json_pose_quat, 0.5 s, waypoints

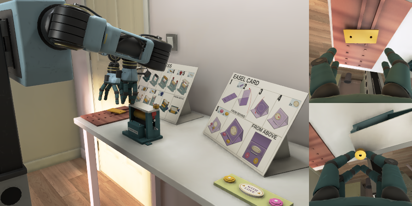R 405 67 148, -12 4 -99, -30 -95 0, 20, tips 19 -18 131, 19 18 131, -19 7 127, -19 -7 127. L 467 327 85, -18 -4 -98, 24 -97 0, 109, tips 19 62 131, 19 -63 131, -19 -63 131, -19 63 131. Base. Camera -228 -994 479, 57 78 -27, 80 -60 -3
{"right": {"position": [0.405, 0.067, 0.148], "rotation": [0.010, -0.986, 0.153, 0.062], "gripper": 0.020, "thumb": [0.019, -0.018, 0.131], "index": [0.019, 0.018, 0.131], "middle": [-0.019, 0.007, 0.127], "ring": [-0.019, -0.007, 0.127]}, "left": {"position": [0.467, 0.327, 0.085], "rotation": [0.009, 0.988, 0.119, -0.095], "gripper": 0.109, "thumb": [0.019, 0.062, 0.131], "index": [0.019, -0.063, 0.131], "middle": [-0.019, -0.063, 0.131], "ring": [-0.019, 0.063, 0.131]}, "base": [0.000, 0.000, 0.000]}

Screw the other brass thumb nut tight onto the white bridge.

{"right": {"position": [0.422, 0.080, 0.148], "rotation": [0.042, -0.707, 0.704, 0.046], "gripper": 0.005, "thumb": [0.019, -0.008, 0.128], "index": [0.019, 0.008, 0.127], "middle": [-0.019, 0.006, 0.127], "ring": [-0.019, -0.005, 0.126]}, "left": {"position": [0.467, 0.326, 0.086], "rotation": [0.009, 0.988, 0.123, -0.094], "gripper": 0.108, "middle": [-0.019, -0.062, 0.131], "ring": [-0.019, 0.062, 0.131]}}
